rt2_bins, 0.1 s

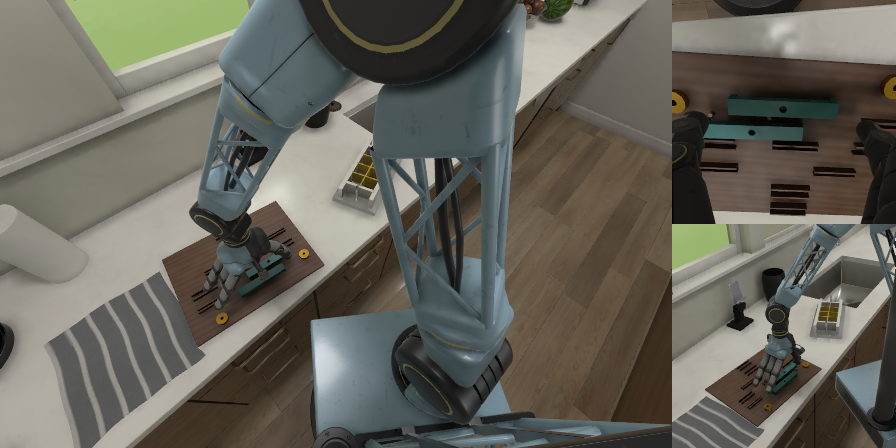R 337 372 991, -1 0 -100, -50 87 0, 152, tips 0 -90 176, 30 119 162, 0 87 178, -30 122 159. Camera 10 197 1676, 55 -6 -83, -11 -99 0

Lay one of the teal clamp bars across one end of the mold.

0 128 128 125 128 128 128 0 128 128 128 128 128 128 128 128 128 128 128 128
